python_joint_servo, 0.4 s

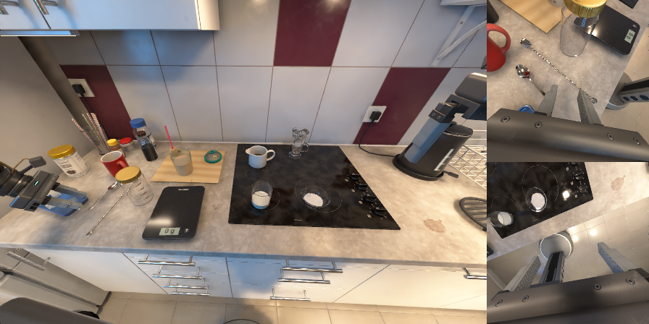R joints 161 31 -130 110 -78 55 153, 409 -287 350, 0 0 -100, 0 -100 0, 110. L joints 89 98 -84 86 -79 34 -153, 362 616 78, 34 -50 -79, -83 -55 -1, 38. Torso joints 712. Base. Head 11 39. Camera 134 17 514, 76 15 -63, 19 -98 0
right.servo_j([2.817, 0.538, -2.275, 1.916, -1.357, 0.964, 2.667])
right.gripper.move(0.110)
left.servo_j([1.560, 1.706, -1.465, 1.500, -1.382, 0.593, -2.676])
left.gripper.move(0.038)
torso.move(0.712)
base.move(0.000, 0.000, 0.000)
head.move(0.191, 0.682)

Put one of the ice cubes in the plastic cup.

right.servo_j([2.816, 0.536, -2.275, 1.914, -1.356, 0.964, 2.667])
left.servo_j([1.448, 1.648, -1.351, 1.347, -1.463, 0.589, -2.801])
